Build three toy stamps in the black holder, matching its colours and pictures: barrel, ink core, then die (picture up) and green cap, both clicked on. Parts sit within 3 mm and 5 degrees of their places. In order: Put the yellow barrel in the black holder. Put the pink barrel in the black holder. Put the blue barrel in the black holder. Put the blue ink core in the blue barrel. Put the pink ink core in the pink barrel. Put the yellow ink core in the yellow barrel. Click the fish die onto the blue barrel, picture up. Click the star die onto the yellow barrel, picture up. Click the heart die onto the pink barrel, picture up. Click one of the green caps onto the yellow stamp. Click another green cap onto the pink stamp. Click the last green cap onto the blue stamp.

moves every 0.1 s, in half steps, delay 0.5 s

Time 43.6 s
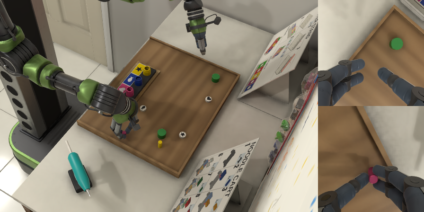C553 R482789437495600497420494441004t500489646i512511648m488509647e396734473 L553768521526597502507500400019t500519646i512482647m488482646e459733568

R500444532500496500500
R502434566499492502500
R504436600499490504500
R504446623499488504500
R505460636499486504500
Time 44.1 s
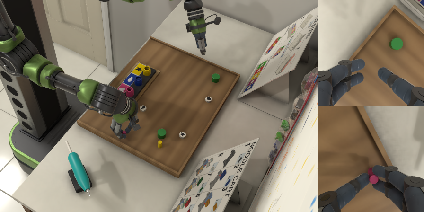C553 R482788437495600497420494441003t500490646i512511647m488509647e396734473 L553768521526597502507500400019t500519646i512482647m488482646e459733568

R506472638499486502500t500505498i500494498m500497499
R506484630499488502500t500506498m500496499
R504494617499490502500
R505502596499492502500
R501510574499492502500i500493497
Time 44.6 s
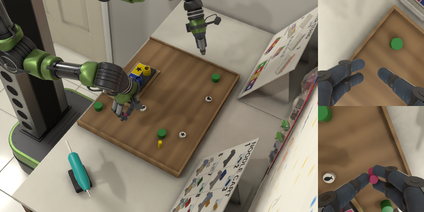C553 R483776451494600495423493437003t500490646i512511647m488509646e394735476 L553768521526597502507500400019t500519646i512482647m488482646e459733568

R500510544
hold
hold
hold
hold
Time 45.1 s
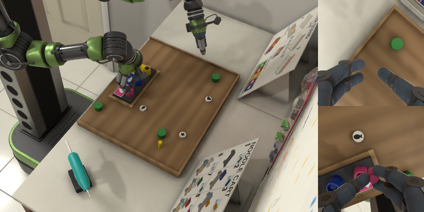C553 R484773477493600493429490431003t500490646i512511647m488509647e392735480 L553768521526597502507500400019t500519646i512482647m488482646e459733568

hold
R500508500501500496500
R500518500502500494500
R499534502502500494500
R497542501
R497534501
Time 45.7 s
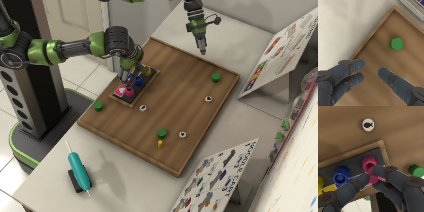C553 R485775483492599493430490429002t500490646i512511647m488508647e392735480 L553768521526597502507500400019t500519646i512482647m488482646e459733568

R498518499
hold
hold
R498504499t500505498i500496499m500498499
Rt500502500i500499500m500499500
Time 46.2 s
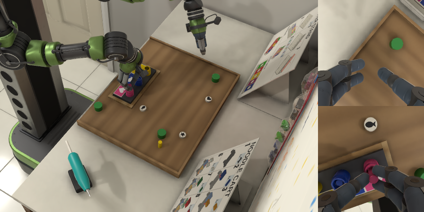C553 R485780483495600494430492429002t500490646i512511647m488508647e390736481 L553768521526597502507500400019t500519646i512482647m488482646e459733568

Rt500499500i500501500m500501500
R498498499t500498500i500502500m500502500
R498488499t500497499i500504500m500504500
R500474494t500496499i500505500m500505500
R514468469t500493500i500508500m500509500
R528470438503500499500i500505500m500507500
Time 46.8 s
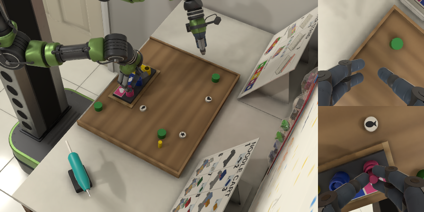C553 R485781483495600494430492429004t500489646i512511647m488509647e390736481 L553768521526597502507500400019t500519646i512482647m488482646e459733568

R543478411503498499500i500502500m500504500
R553486395t500499500
R557494388
R556500386500498500500
R555504387501498498500
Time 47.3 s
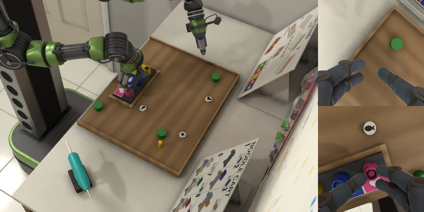C553 R486778480495600494430492429015t500483646i512517647m488515646e391736480 L553768521526597502507500400019t500519646i512482647m488482646e459733568

R555508387501498498500
R555512389501498498500
R554516391501498498500
R548520402
R542522417501498498500
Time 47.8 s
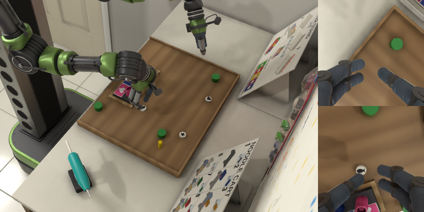C553 R499776456496600496431494428019t500481646i512518647m488517646e408732473 L553768521526597502507500400019t500519646i512482647m488482646e459733568

R532524435
R522522452
R511514472
R504506487
hold
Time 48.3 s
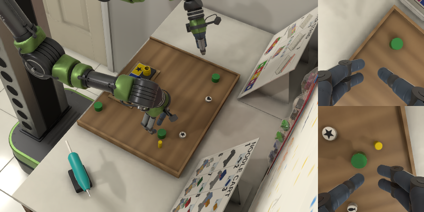C553 R509780436496600497432495427019t500481646i512518647m488517646e420726463 L553768521526597502507500400019t500519646i512482647m488482646e458733568

hold
hold
R497512501
R495526503497498501500
R495532503
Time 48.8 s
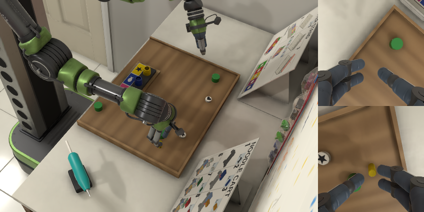C553 R513783428497600497432495427019t500481646i512518647m488517646e426721457 L553768521526597502507500400019t500519646i512482647m488482646e458733568

R497526501
R497516501500500500500
hold
hold
hold
Rt500505500i500496500m500496500
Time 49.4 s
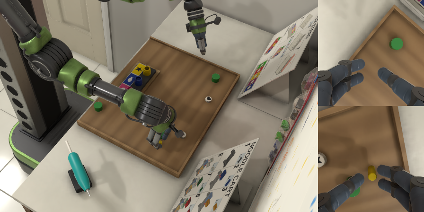C553 R513787428496600496433494426019t500481646i512518647m488517646e427721457 L553768521526597502507500400019t500519646i512482647m488482646e458733568

Rt500506500i500495500
Rt500506500i500495500m500496500
Rt500506500i500495500m500495500
Rt500506500i500495500
Rt500506500i500495500m500495500
Rt500501499i500499499m500495500
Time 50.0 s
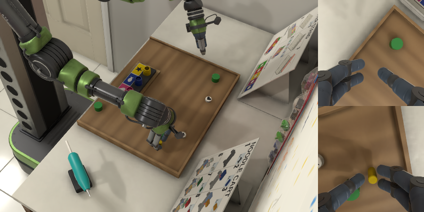C553 R513789428496600496433494426014t500485646i512515647m488515646e427721457 L553768521526597502507500400019t500519646i512482647m488482646e458733568

Ri500500499m500495500
Rm500494500
Rt500505498i500497499m500498499
Rt500508498i500495499m500497498
Rt500507498m500499498
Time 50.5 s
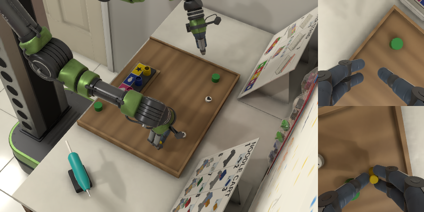C553 R513789428496600496433494426004t500490647i512511648m488511647e427721457 L553768521526597502507500400019t500519646i512482647m488482646e458733568

R498494499m500497498
R498480499
R498464506
R492450537500498500500
R486446575500494500500
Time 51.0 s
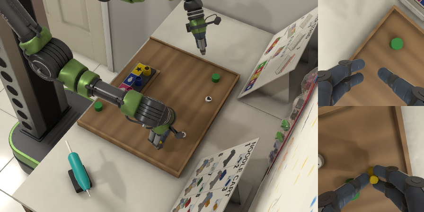C553 R513789428496600496433494426003t500490646i512511647m488509647e427721457 L553768521526597502507500400019t500519646i512482647m488482646e458733568

R482450610500492500500
R480458628500492500500i500495498m500496498
R477468637500492500500i500494498m500495498
R476474639500492500500t500506498
R476480641499492502500t500505498
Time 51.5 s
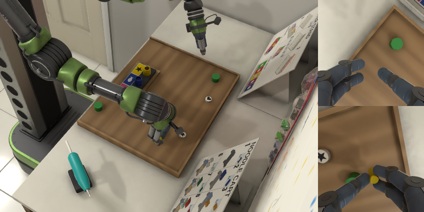C553 R513783431496600496433494426003t500491646i512511647m488510647e426721458 L553768520526597502507500400019t500519646i512482647m488482646e458733568

R477482642499492502500t500506498
R477486642500492500500t500505498i500495498
R476488641500490500500m500497499
R476492641500490500500
R476496639500492500500
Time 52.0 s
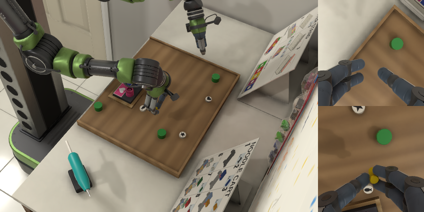C553 R509775457497600495438494422003t500491646i512511647m488509647e417728470 L553768521526597502507500400019t500519646i512482647m488482646e458733568

R477500629500492500500
R480504615
R485508592500494500500
R487510572
R490508543
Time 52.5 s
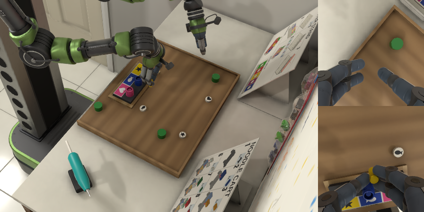C553 R504773487497600494443493418003t500491646i512511647m488510647e411731479 L553768521526597502507500400019t500519646i512482647m488482646e459733568

hold
L498498499
hold
hold
hold
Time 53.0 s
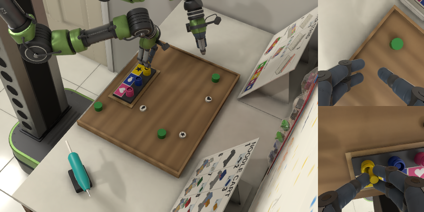C553 R501774509497600493446492416003t500491646i512511647m488510647e409732485 L553768521526597502507500400019t500519646i512482647m488482646e459733568

R498506499
R499516497
R499532497
R499540497
R498532499
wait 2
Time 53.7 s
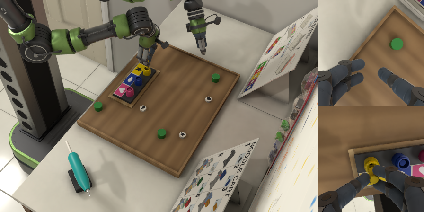C553 R501775510497600493446492416003t500491646i512511647m488510647e408732486 L553768521526597502507500400019t500519646i512482647m488482646e459733568

hold
R496504501t500502499i500497499m500498499
Rt500501500i500499500m500499500
R498502499t500498500i500502500m500502500
R498498499t500497500i500503500m500503500
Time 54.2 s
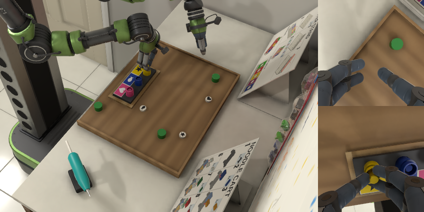C553 R501781510497600493446492416003t500491646i512511647m488510647e408732485 L553768521526597502507500400019t500519646i512482647m488482646e459733568

R498486499t500496500i500505500m500505500
R496474492t500491499i500509500m500509500
R495468463t500488499i500512500m500513500
R492472426503498499500i500508500m500509500
R489486391i500504500
R488500374504498499500t500498500
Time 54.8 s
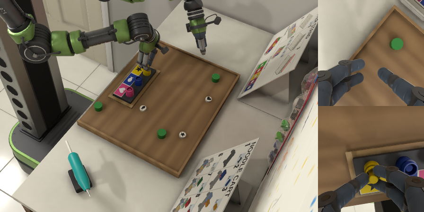C553 R501781510497600493446492416006t500489646i512512647m488510646e408732485 L553768521526597502507500400019t500519646i512482647m488482646e459733568

R488516366504500499500
R489528370
R489538383503500499500
R489542402
R492542426
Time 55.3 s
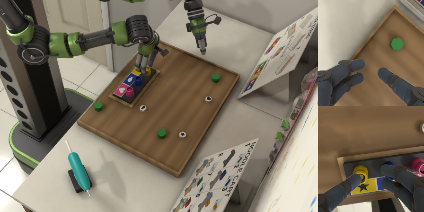C553 R500777500497600494447494415030t500476645i512523647m488522646e407732483 L553768521526597502507500400019t500519646i512482647m488482646e459733568

R496540448501500498500
R497528472
hold
hold
hold
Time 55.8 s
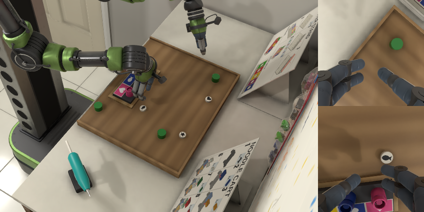C553 R498782475498600497447496415030t500476645i512523647m488523646e405733477 L553768521526597502507500400019t500519646i512482647m488482646e459733568

hold
R498512499
R496522499
R494528498
R496524499
